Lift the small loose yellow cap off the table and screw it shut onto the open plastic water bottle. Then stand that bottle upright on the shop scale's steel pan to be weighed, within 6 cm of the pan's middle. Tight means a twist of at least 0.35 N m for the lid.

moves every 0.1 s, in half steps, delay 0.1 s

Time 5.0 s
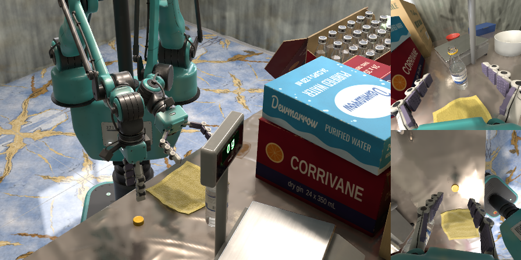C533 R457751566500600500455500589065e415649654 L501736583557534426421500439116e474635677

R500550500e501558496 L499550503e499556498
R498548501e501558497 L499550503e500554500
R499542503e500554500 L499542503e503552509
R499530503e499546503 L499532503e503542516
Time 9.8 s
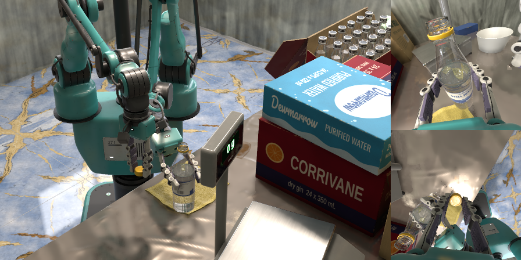C533 R462730566500600500413500549030e414658662 L491745568542534416411499455058e475649679

R554360521499420498500 L465494508
R583388530499420498500
R601438534497430499500
R602484536498444501500
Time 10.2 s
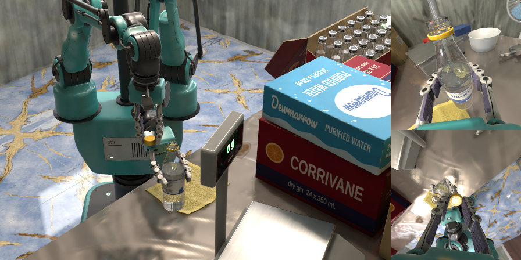C533 R471708569500600500400500507030e416659661 L485745569538534414408500460058e474648681

R575518526500462500500
R542530517500476500500
R515524507
L496496501
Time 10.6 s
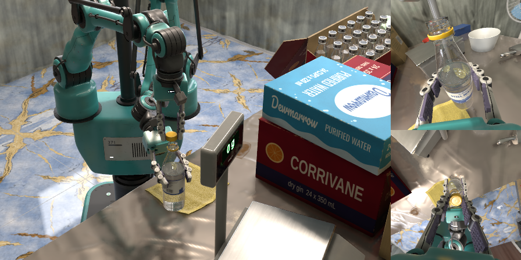C533 R483711573500600500401499485030e423662660 L485745569538534414408499460058e474648681

R499502503
hold
hold
hold
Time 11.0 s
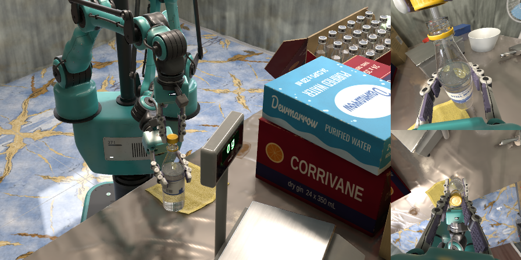C533 R483712573500600499401500484030e423662661 L485746569538534414408499460058e474648680

hold
hold
hold
L499496503510500503500
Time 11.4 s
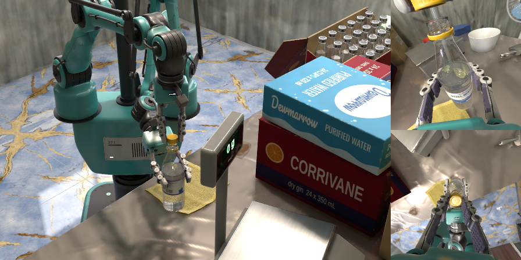C533 R483712573500600499401500484030e423662661 L485746569538534414408499460058e474648680

L501498502517500507500
L501500504524500508500
L501500504525502510500
L501500504525502510500
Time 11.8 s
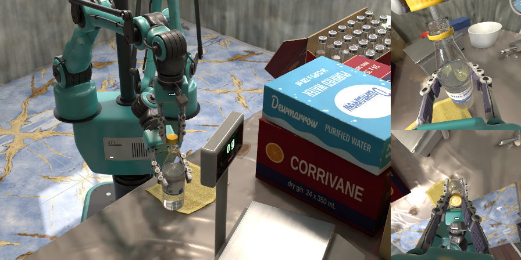C533 R483712573500600500401500484030e423662661 L485746569537543417408500460058e475647684

L501500502523502511500
hold
L499496503508500504500
hold
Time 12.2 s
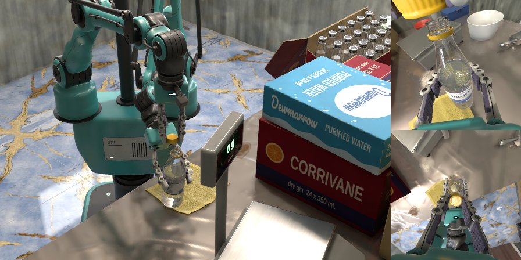C533 R483712573500600499401500484030e423662661 L486747569533554423408500461058e477646690

hold
hold
hold
hold
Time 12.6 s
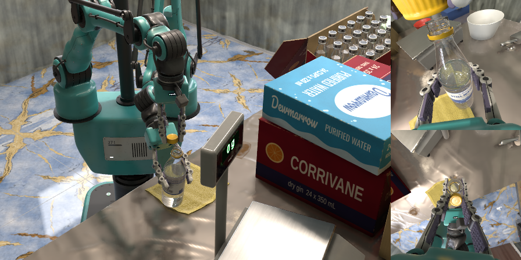C533 R483712573500600499401500484030e423662661 L486747569533554423408500460058e477645691

L496494501492500496500
L496492501485500493500
L494490502478500491500
L494490502475500490500
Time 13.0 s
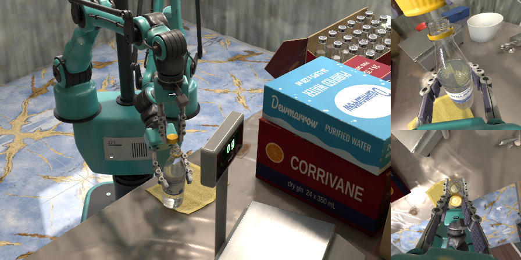C533 R483712573500600499401500484030e423662661 L486747569534550420408500460058e477646689

L494490502475500490500
L495490504480498490500
L497492503485498493500
hold
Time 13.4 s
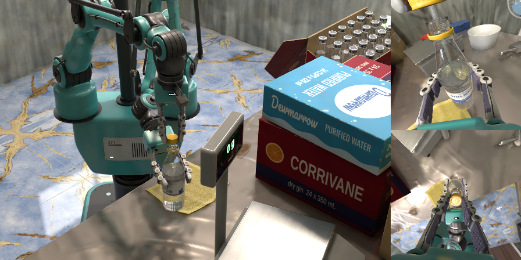C533 R483712573500600499401500484030e423662661 L485746569537537415408500460058e475648683

L497494503497500499500
hold
hold
hold
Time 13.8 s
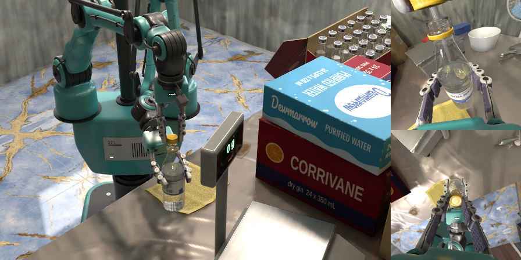C533 R483712573500600499401500484030e423662661 L485746569538535414408500460058e474648681

hold
R499498503
R499502503
R499506503
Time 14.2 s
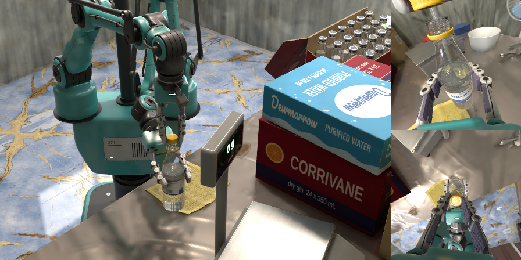C533 R483712573500600499401500484030e423662661 L485746569538535414408500460058e474648681

R499508503
R498508501
R498508501
R499508503
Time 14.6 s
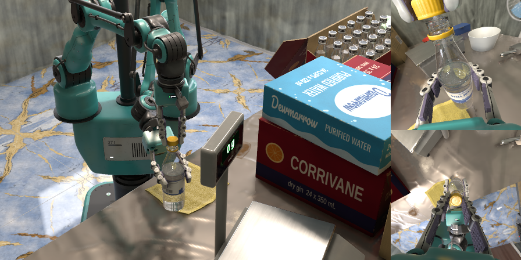C533 R483714573500600499401500484030e423662661 L485746569538535414408500460058e474648681

R499510503
R499510503
R499508503
R499506503
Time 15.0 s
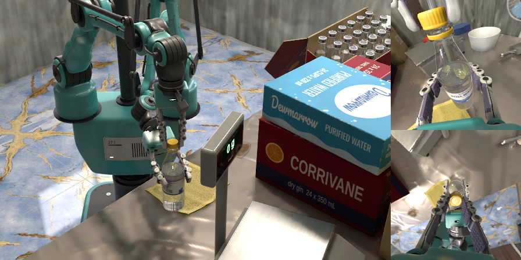C533 R483716573500600500401500484030e422662661 L485746569538535414408500460058e474648681

R499496503
hold
hold
hold
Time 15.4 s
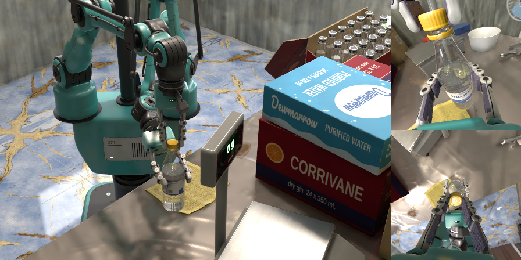C533 R483716573500600499401499484030e422662661 L485746569538534414408500460058e474648681

hold
hold
R499496503499502498500
R499498503499522498500
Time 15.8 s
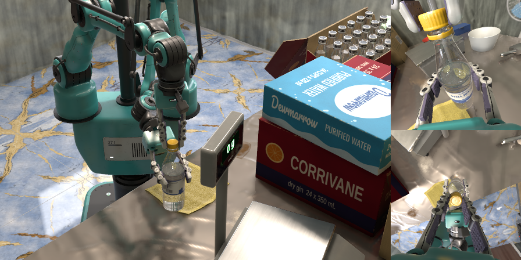C533 R483716573500600499401499484030e422662661 L485746569538535414408500460058e474648681

R499498503499548498500
R497500503499580498500
R497500503499604498500
R497500503499620498500
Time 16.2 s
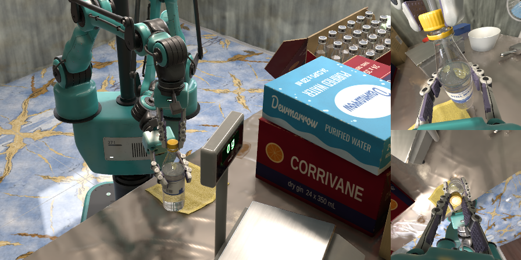C533 R483716573500600499401500512030e422662661 L485746569538534414408500460058e474648681

R497498503501628497500
R497498503501632497500
R497498503501634497500
R498498505499634498500
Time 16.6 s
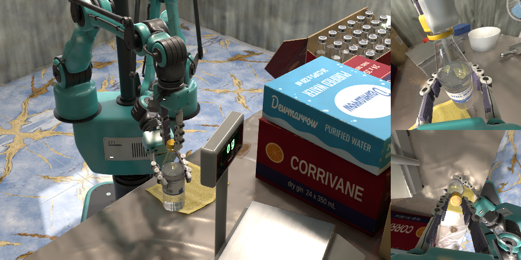C533 R483716573500600499433500574030e422661661 L485746569538534414408501460058e474648681

R498498505499634498500
R499500504501632497500
R499498504501632497500
R499498504501632497500
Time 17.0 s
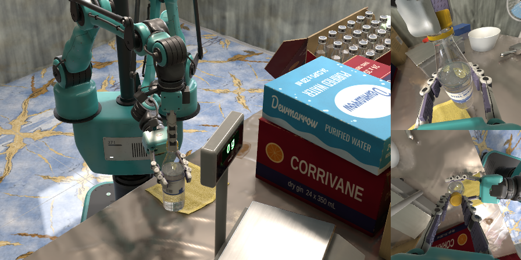C533 R483716573500600499501501600030e422661662 L485746569538534414408500460058e474648681

R499498504501634497500
R499498504501634497500
R499500504501634497500
R501498504501634497500
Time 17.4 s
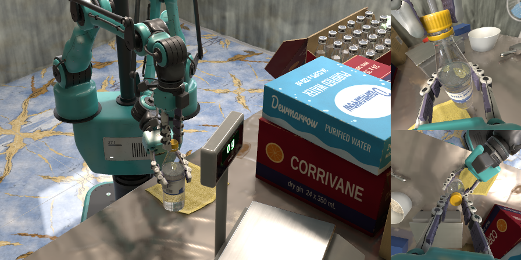C533 R483717574499600499568501573030e422661662 L485746569538534414408500460058e474648681

R501498504501632497500
R501498504501632497500
R501498504501632497500
R501500504501634496500
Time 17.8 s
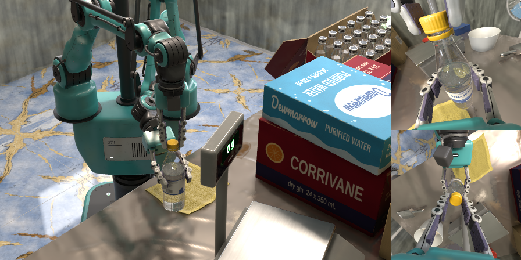C533 R483717574499600499600501507030e422661662 L485746569538534414408500460058e474648681

R501498502499634496500
R501498502499632496500
R501498502499626498500
R501498502499614498500
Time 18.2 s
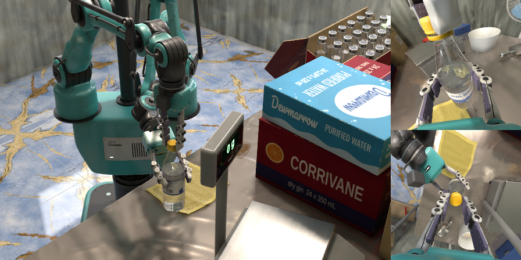C533 R483717574499600499578500438030e422662662 L485746569538534414408500460058e474648681

R501498502499598496500
R501498502499580496500
R501498502499560496500
R501498502499538498500
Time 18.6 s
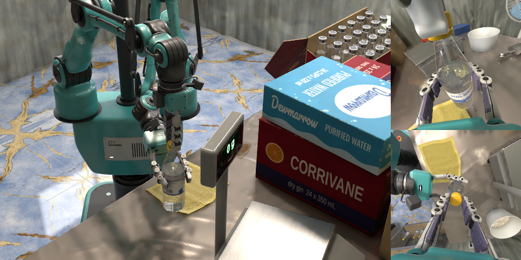C533 R483717573499600500536500407030e422662661 L485746569537535414408499461058e474648681

hold
hold
hold
hold
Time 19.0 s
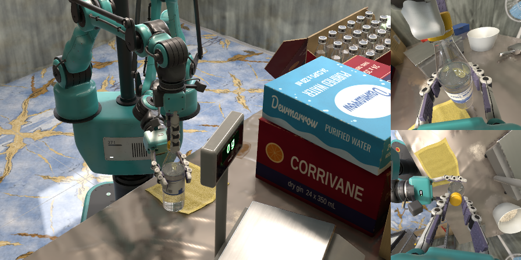C533 R483717574499600500525500403030e422662661 L485746569536535414408499461058e474648681

R499496503500500500500 L497494503501496497504
hold
hold
hold
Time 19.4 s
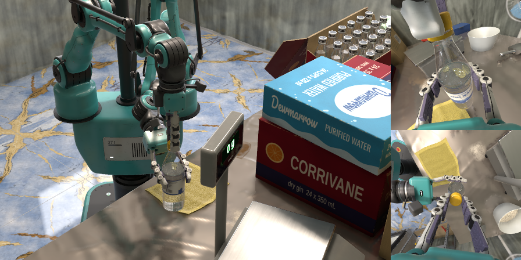C533 R483717574499600500525501403030e423662661 L485746569537535414408499460058e474648681

R499496503500500500500
hold
hold
hold
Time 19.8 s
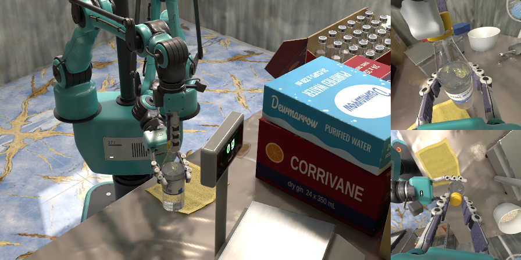C533 R483717574499600501525501403030e423662661 L485746569537535414408499460059e474648681

R499496503500500500528
hold
hold
hold
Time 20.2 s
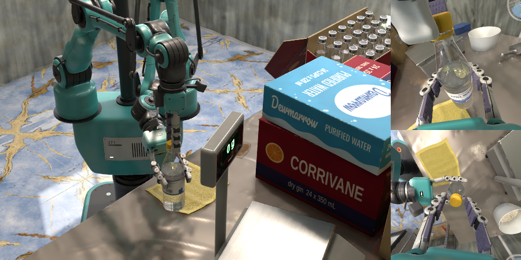C533 R484717574499600501525501403058e423662661 L485746569538535414409500459058e474648681

hold
R497474503497502497500
R495446504
R482416526
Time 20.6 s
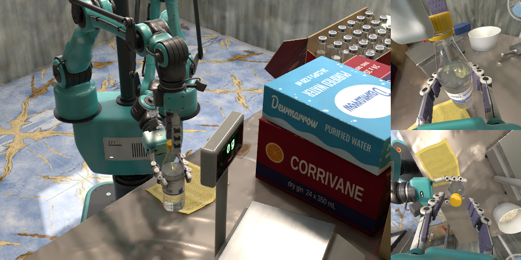C533 R484715574499600500525500403058e423662661 L485746569538535414409500460058e474648681

R462402554499502498500 L499494503
R451414571 L517486500
R452436573 L540472499
R465462551 L575456495500498500500
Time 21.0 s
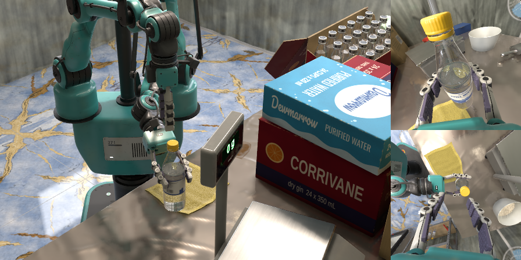C533 R478702581500600499524499403058e419657666 L486745569538535414409500460058e474648681

R480482528 L605444490
L625434487497496499500
L633430486497496499500
R499496503 L636426488497494499500
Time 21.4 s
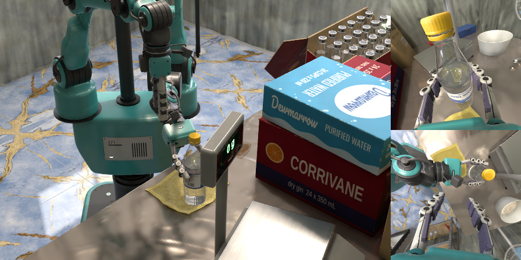C533 R475699586501600499524499403058e414653673 L503737567538535415409500459058e479646690

L637426485497494499500
L638430476499494498500
L638436464499494498500
L634446446499494498500
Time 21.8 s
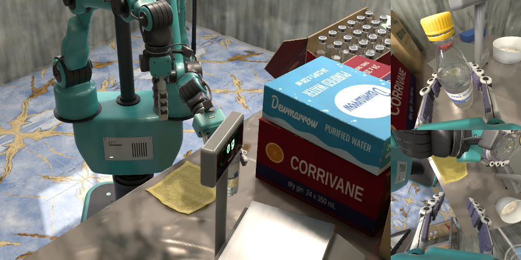C533 R475699586500600500524500403058e415653672 L525726563541535416410500457058e483644697

L628456429
L617470411497496499500
L608482398497496499500
L598492387
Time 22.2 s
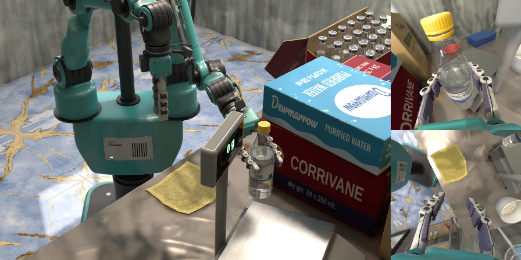C533 R475699586500600500524499403058e415653672 L545721551543535416411500455058e487646690

L590500379
L576502375500506500500
L559504375500514500500
L531504389500524500500
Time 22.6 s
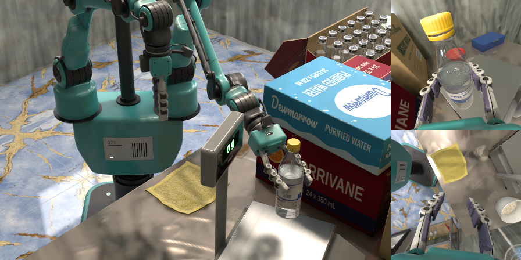C533 R475699586500600500524499403058e415653673 L560721532542534416411500455058e495652674

L503502408500530500500
L475500430500538500500
L456498441500542500500
L443500448499546498500
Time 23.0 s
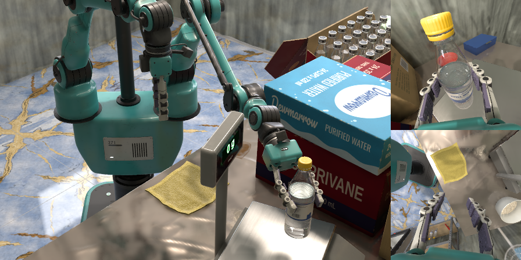C533 R475699586500600500524500403058e414653673 L562722517528535411405500470058e502660663

L438504450497546499500
L444512456497538499500
L454518467498524501500
L470516481500512500500
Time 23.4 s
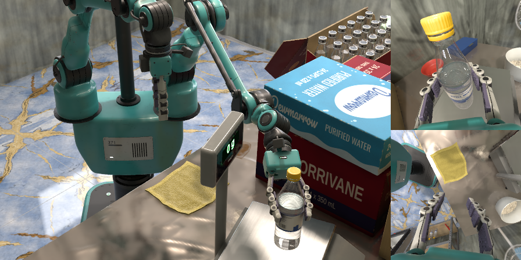C533 R475699586500600500524500403058e414653673 L553724509507534406400500493058e505664658

L480508492
hold
hold
hold
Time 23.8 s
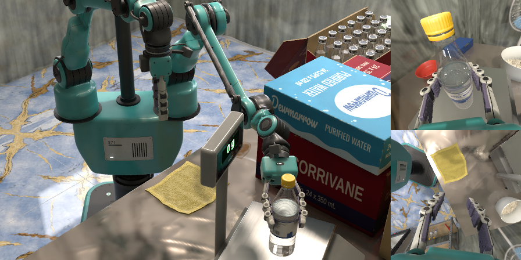C533 R475699586500600500524500403058e414653673 L551726507504534406400500496058e506666655

hold
L496498501
L497502503
L499506503
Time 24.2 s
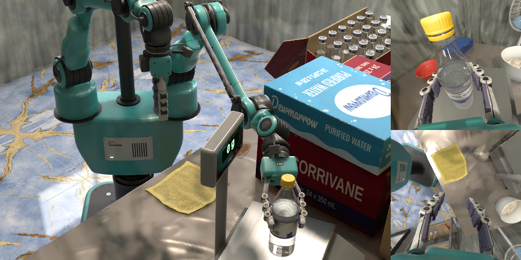C533 R475699586500600500524500403058e414653673 L550727507504534406400500496058e506666655

L499506503
L499506503
L499506503500502500500
L497494503500500500500
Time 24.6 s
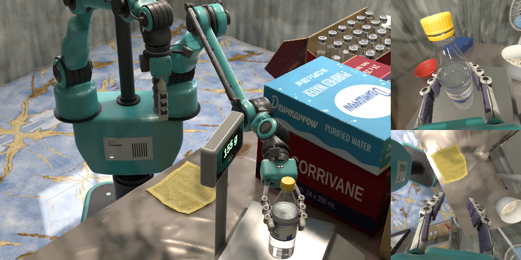C533 R475699586500600500524500403058e414653673 L551728507504534406400500496058e506667655

hold
hold
hold
hold
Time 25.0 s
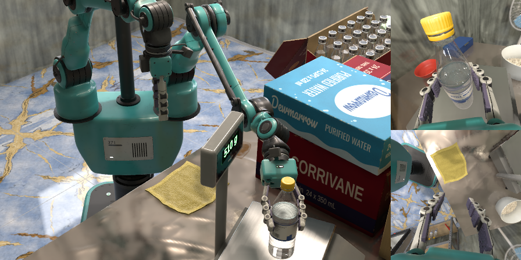C533 R475699586500600500524500403058e415653673 L551728507504534406400500496058e506667655

hold
L499494503500500500540
L498494501500502500540
L498494501500502500540
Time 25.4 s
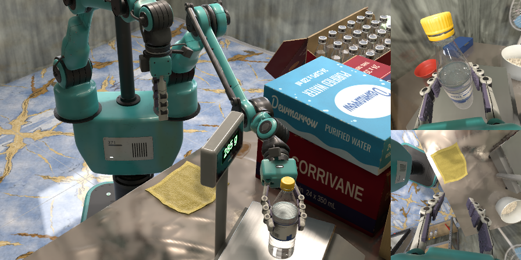C533 R475699586500600500524500403058e414653673 L551728507504534406400500496062e506667655

L498496501500502500534
hold
hold
hold
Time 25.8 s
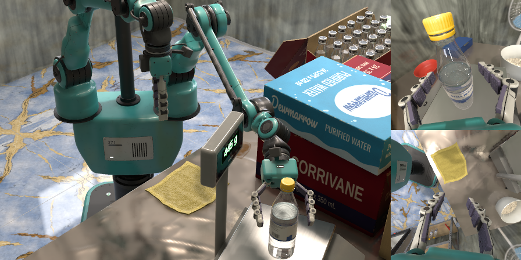C533 R475699586500600500524500403058e414653673 L551728506503534406400500497104e506667655

L495496517498494501500
L494496536498488501500
L489494563499480498500
L485490590499474498500
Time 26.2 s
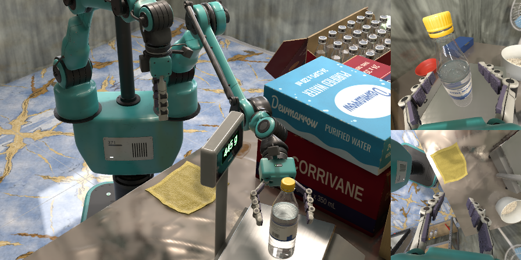C533 R475699586500600500524500403058e415653673 L550729509506534406400499493104e506666656

L485486605500472500500
L482482610500472500500
L486480598500476500500
L488482581500482500500
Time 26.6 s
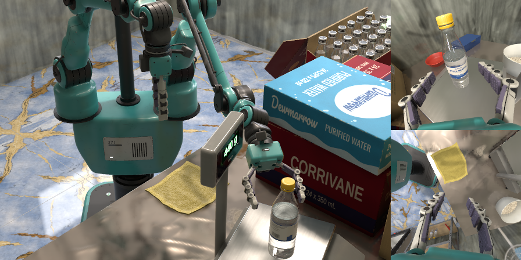C533 R475699586500600500524500403058e415653672 L548727525520534408402500478104e499657666

L494486553
L496492529
hold
hold
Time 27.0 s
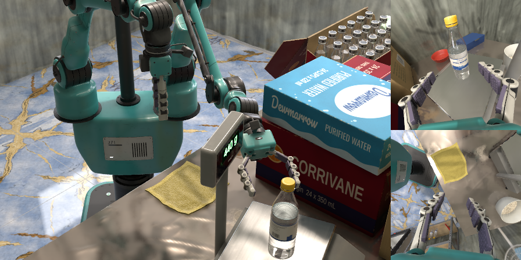C533 R475699586500600500524500403058e415653672 L547726534526534409404500473104e495652674

hold
hold
hold
hold
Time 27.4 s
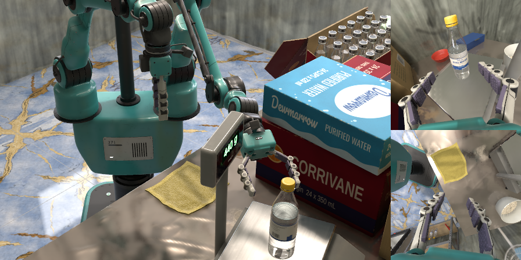C533 R475699586500600500524500403058e415653672 L547726534526534409404500472104e495652674

hold
hold
hold
hold
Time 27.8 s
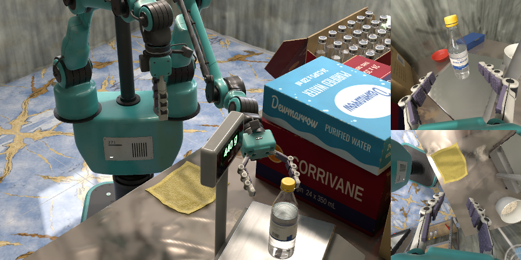C533 R475699586500600500524500403058e415653672 L547726534526534409404500472104e495652674

done
